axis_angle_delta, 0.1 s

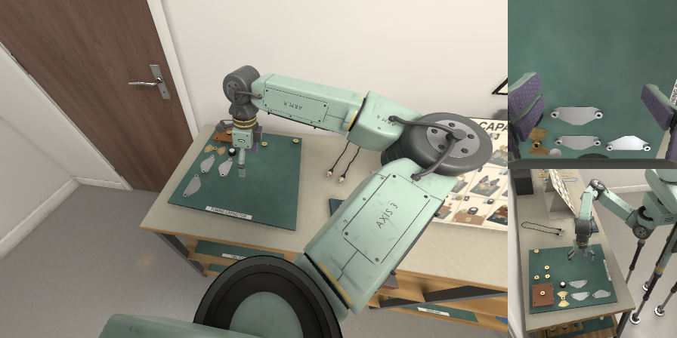R 625 94 92, -1 -1 -100, -100 7 1, 108. Base. Camera 234 12 494, 67 10 -74, 15 -99 0

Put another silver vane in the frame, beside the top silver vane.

position: 1.8 4.4 -1.1; rotation: 0.86 -0.34 -0.37 0.9
base: 0.0 0.0 0.0
